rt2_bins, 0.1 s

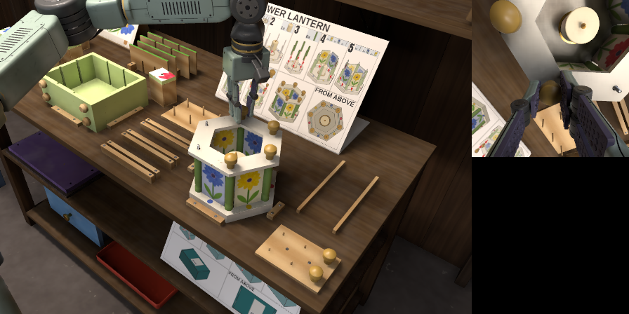R 651 -360 164, 0 0 -100, -62 78 0, 23. Camera -140 -526 701, 75 17 -64, 25 -97 4

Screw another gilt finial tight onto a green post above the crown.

0 128 128 128 128 128 83 255
